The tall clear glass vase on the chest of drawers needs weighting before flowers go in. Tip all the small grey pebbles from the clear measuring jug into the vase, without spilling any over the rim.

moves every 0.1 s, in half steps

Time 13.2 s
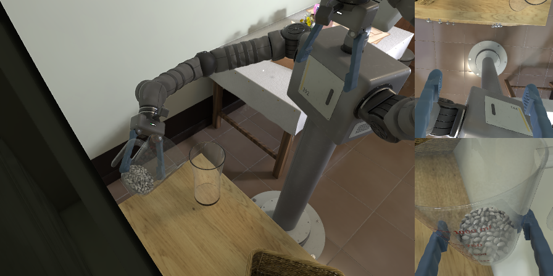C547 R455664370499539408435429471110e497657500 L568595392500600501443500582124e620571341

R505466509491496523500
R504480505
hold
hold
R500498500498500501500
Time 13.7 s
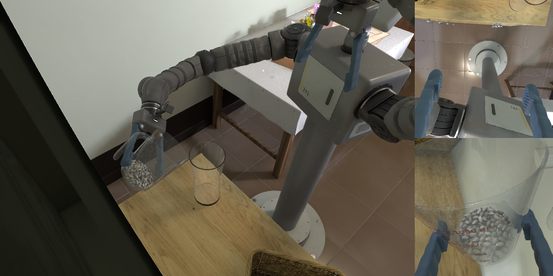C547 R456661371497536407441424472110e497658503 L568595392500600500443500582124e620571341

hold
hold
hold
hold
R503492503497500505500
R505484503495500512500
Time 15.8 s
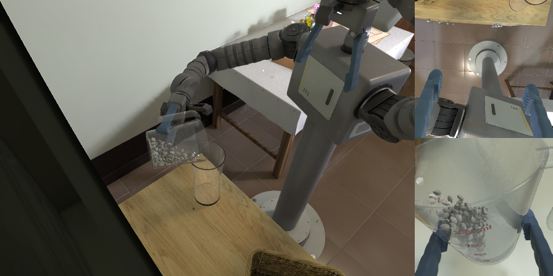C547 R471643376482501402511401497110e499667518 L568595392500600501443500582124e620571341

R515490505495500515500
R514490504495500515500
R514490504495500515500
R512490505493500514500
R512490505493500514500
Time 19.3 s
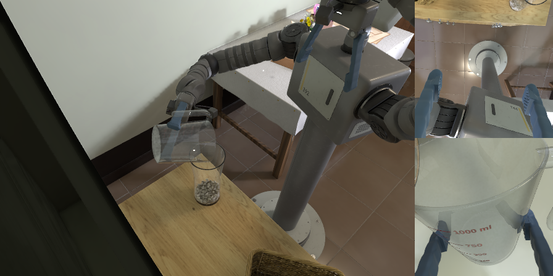C547 R474641377482495402523403501110e500671519 L568595392500600500443500582124e620570341

R457526484518500450500
R459526486518500450500
R459528486516500452500
R460530487516500452500
R463534487519500452500
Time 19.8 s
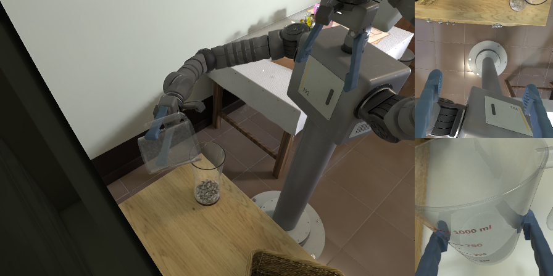C547 R466646374484511402492401490110e497662515 L568595392500600500443500582124e620570341

R464538489519500452500
R467542489519500452500
R468548491518502450500
R471550491516502452500
R475552490516502452500
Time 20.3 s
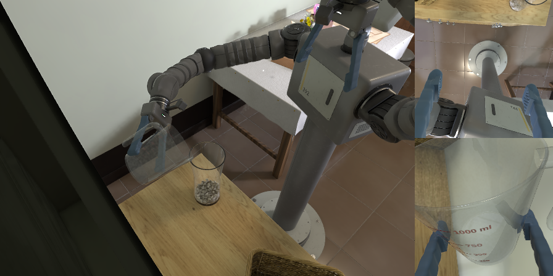C547 R458656372491530405456413477110e496658508 L568595392500600500443500582124e620570341

R478554487516502452500
R483556486516504452500
R491558481516508452500
R500560476515512453500
R509562468515516453500
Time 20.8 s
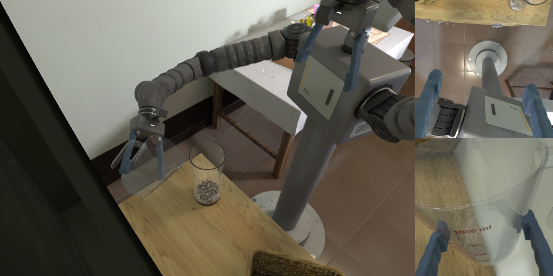C547 R455667369500541409429436471110e497657499 L568595392500600500443500582124e620570341

R516562463513518454500
R520564459512520455500
R526564457510522454500
R529566454509522455500
R530566453508524454500
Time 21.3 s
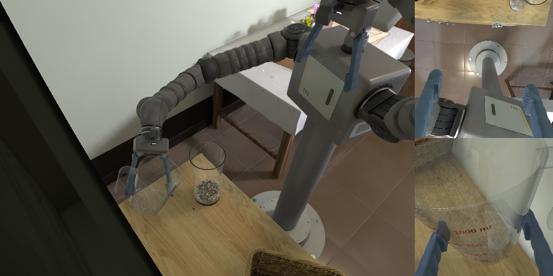C547 R460680360503548412409465478110e499658489 L568595392500600500443500582124e620570341

R532570451506524455500
R533574450503524455500
R535586452502522459500
R533596453501520465500
R525594462502516477500
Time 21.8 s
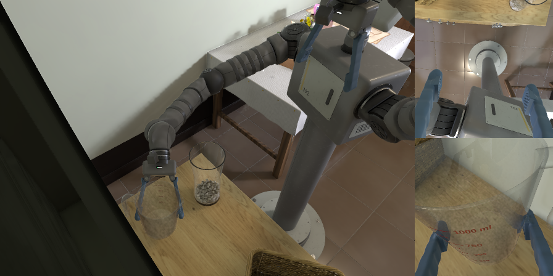C547 R466697350504550413400495492110e504666480 L568595392500600500443500582124e620570341

R517582474
R508560488
R503538495
hold
hold
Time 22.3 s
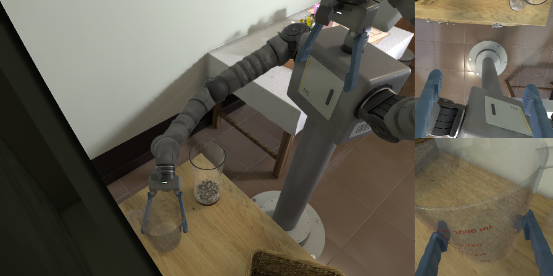C547 R468708347503550413400500497110e508671476 L568595392500600500443500582124e620570341

hold
hold
R500502500500500500514
hold
hold
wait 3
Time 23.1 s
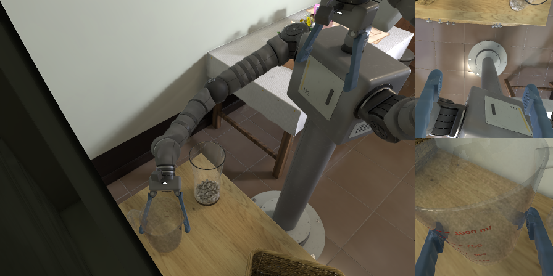C547 R468709347503550413400500497124e508671476 L568595392500600500443500582124e620570341

R501496507
R500488518
R498476541
R496460569
R490448593
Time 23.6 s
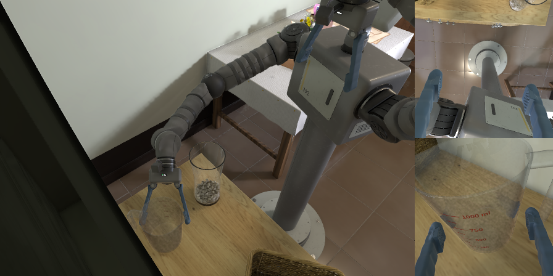C547 R468705354502550413400500497124e505671483 L568595392500600501443500582124e620571341

R481442604
R476446595
R479456574
R486472549
hold
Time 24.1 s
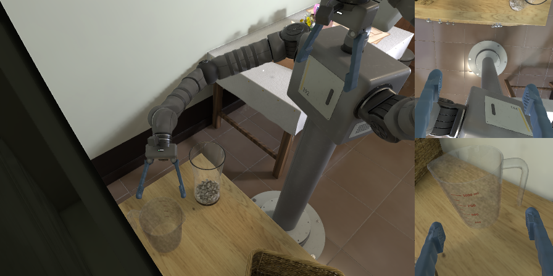C547 R464696370503550413400500497124e500668501 L568595392500600501443500582124e620571341

hold
R500498503
hold
hold
R494492508
R486482517
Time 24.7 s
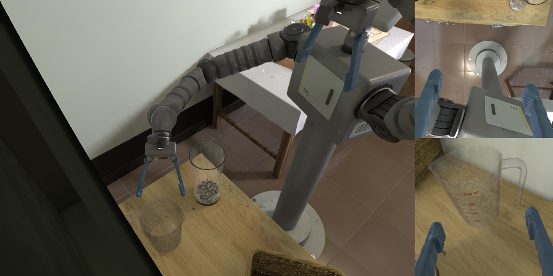C547 R464695371503550413400500497124e499667502 L568595392500600500443500582124e620570341

R472464535
R461450550
R453438562
R450436564
R459446554
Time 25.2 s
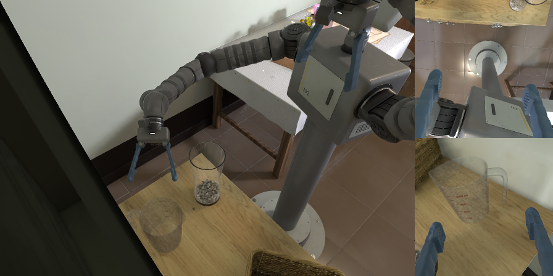C547 R456685380503550413400500497124e497662508 L568595392500600500443500582124e620571341

R470460539
R483478523
hold
R497496503
hold
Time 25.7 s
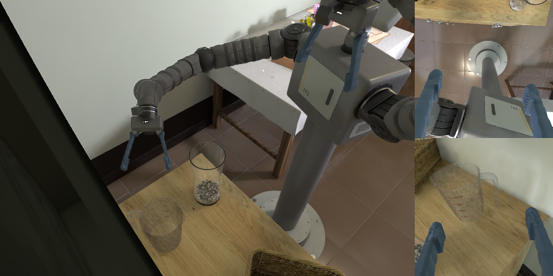C547 R453680386503550413400500497124e496659511 L568595392500600500443500582124e620571341

hold
hold
hold
hold
hold
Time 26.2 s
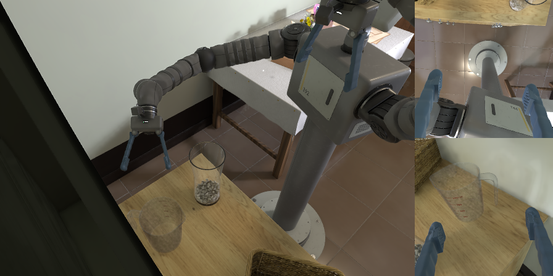C547 R452680385503550413400500497124e496659511 L568595392500600500443500582124e620570341

hold
hold
hold
hold
hold
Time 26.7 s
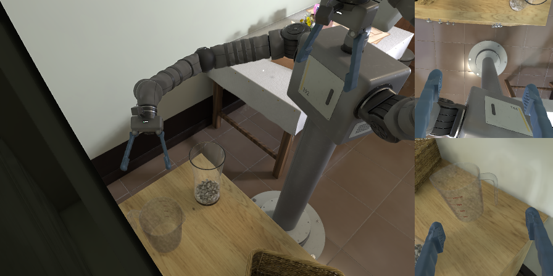C547 R452680385503550413400500497124e496659511 L568595392500600500443500582124e620570341

done
